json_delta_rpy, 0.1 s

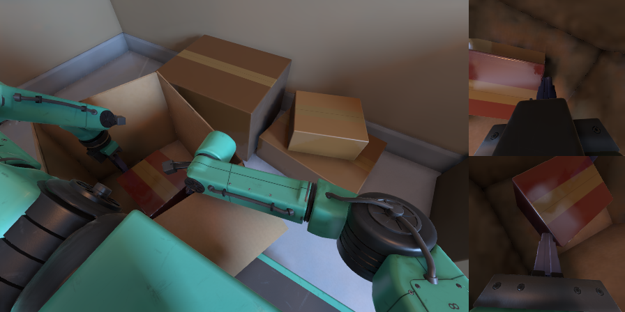R 281 293 145, -14 38 -91, 79 60 13, 0. L 234 523 113, 1 -14 -99, -12 98 -14, 0. Head 32 54. Camera 114 40 699, 49 30 -82, 52 -85 0

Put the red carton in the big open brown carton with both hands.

{"right": {"position": {"x": 0.4, "y": 0.8, "z": 0.0}}, "left": {"position": {"x": -0.1, "y": 2.5, "z": -0.2}}}
